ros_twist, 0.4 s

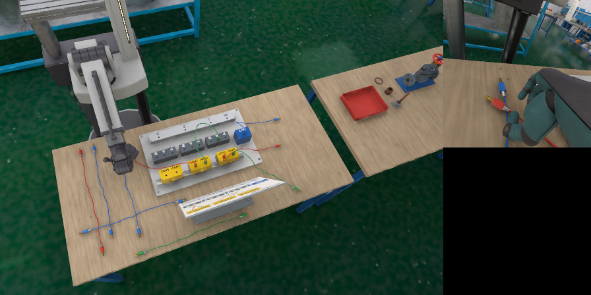R 380 2 826, -21 -24 -95, -82 57 4, 9, tips 18 28 104, 18 68 105, 6 36 86, -9 31 78, -18 32 70. Base. Camera 1105 134 2276, -38 23 -90, 35 93 9

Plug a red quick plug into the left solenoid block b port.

twist: {linear: {x: -0.034, y: -0.049, z: -0.034}, angular: {x: 0.00, y: 0.00, z: 0.00}}
gripper: {position: 0.009}
thumb: {thumb_x: 0.000, thumb_y: 0.000, thumb_z: 0.000}
index: {index_x: 0.000, index_y: 0.000, index_z: 0.000}
middle: {middle_x: 0.000, middle_y: 0.000, middle_z: 0.000}
ring: {ring_x: 0.000, ring_y: 0.000, ring_z: 0.000}
little: {little_x: 0.000, little_y: 0.000, little_z: 0.000}
cmd_vel: {linear: {x: 0.000, y: 0.000}, angular: {z: 0.000}}
